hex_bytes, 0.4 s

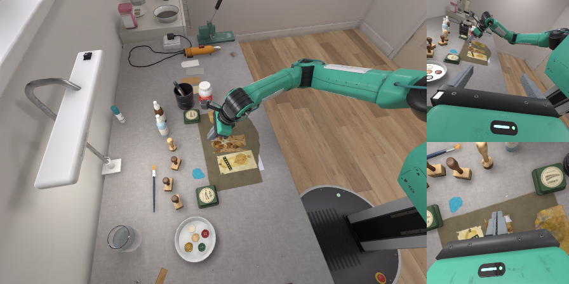R -30 645 419, -47 88 -3, -7 0 100, 1. L 165 501 -64, 6 18 98, 98 -21 -2, 110. Camera 706, -2 85 52, 100 3 0

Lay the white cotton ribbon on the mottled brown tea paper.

71C7048FA800800800FFF800800800800800800000
